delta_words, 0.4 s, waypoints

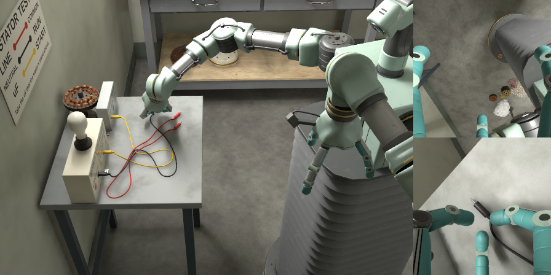R -223 1127 1352, -21 82 53, 31 57 -76, 24, tips 0 -20 133, 17 10 133, -17 10 132. L 244 734 681, 0 100 0, -29 0 96, 142, tips 0 82 147, 71 -41 147, -71 -41 147. Base. Camera 1160, -1 69 73, 100 2 0

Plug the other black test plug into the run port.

R left 6 down 26 away 11 tipaway 0 close 8t500505500i496498500m504498500 L tipaway 0 B500500500
